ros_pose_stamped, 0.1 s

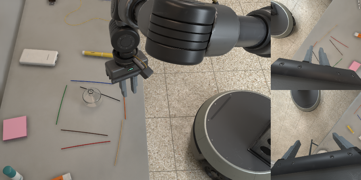R 448 87 1123, 0 0 -100, 0 100 0, 110. L 332 548 917, -16 12 -98, 36 93 6, 21. Camera 0 872 1658, 36 -39 -85, -74 -68 -1
right_pose: {position: {x: 0.4481, y: 0.0871, z: 1.1233}, orientation: {x: 0.000, y: -1.000, z: 0.000, w: 0.000}}
right_gripper: {position: 0.1100}
left_pose: {position: {x: 0.3324, y: 0.5480, z: 0.9171}, orientation: {x: -0.177, y: -0.979, z: -0.045, w: 0.090}}
left_gripper: {position: 0.0211}

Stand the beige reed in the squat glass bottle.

right_pose: {position: {x: 0.4481, y: 0.0874, z: 1.1231}, orientation: {x: 0.000, y: -1.000, z: 0.000, w: 0.000}}
left_pose: {position: {x: 0.3182, y: 0.5814, z: 0.8946}, orientation: {x: -0.241, y: -0.960, z: -0.064, w: 0.126}}
left_gripper: {position: 0.0199}
